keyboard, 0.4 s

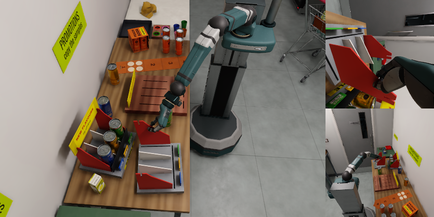R -65 989 665, -72 69 -5, 6 0 -100, 1, tips 16 38 124, 23 55 125, 6 54 125. Base. Camera 2110, 0 78 62, 100 1 0

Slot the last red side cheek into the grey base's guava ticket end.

> f2 s1 x1
